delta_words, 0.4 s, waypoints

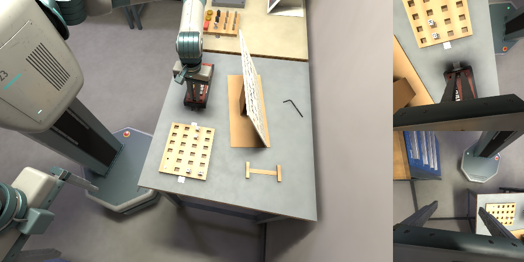R -293 466 30, 0 100 0, 37 0 93, 128. L -44 688 506, 0 100 0, -96 0 28, 14. Base. Camera 1540, -5 89 45, 100 5 0

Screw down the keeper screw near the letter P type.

R right 0 L right 0 cw 1 close 14 B500500500
